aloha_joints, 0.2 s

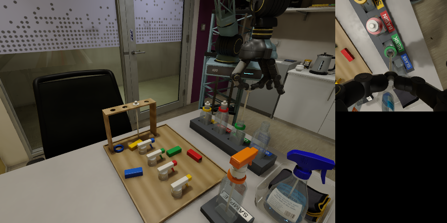R joints 30 29 52 110 -27 54 -80, 649 110 289, 1 2 -100, -41 91 2, 7, tips 0 -17 157, 30 101 174, 0 13 159, -30 106 172. Torso joints 487. Base. Camera 1329 19 508, -84 -29 -47, -33 94 2
[0.531, 0.507, 0.901, 1.913, -0.465, 0.937, -1.403, 0.04, 0.000, -0.017, 0.157, 0.030, 0.101, 0.174, 0.000, 0.013, 0.159, -0.030, 0.106, 0.172, 0.487, 0.000, 0.000, 0.000]

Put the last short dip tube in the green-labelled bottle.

[0.514, 0.528, 0.879, 1.928, -0.488, 0.904, -1.386, 0.00, 0.000, -0.012, 0.155, 0.030, 0.100, 0.174, 0.000, 0.006, 0.156, -0.030, 0.108, 0.170, 0.487, 0.000, 0.000, 0.000]
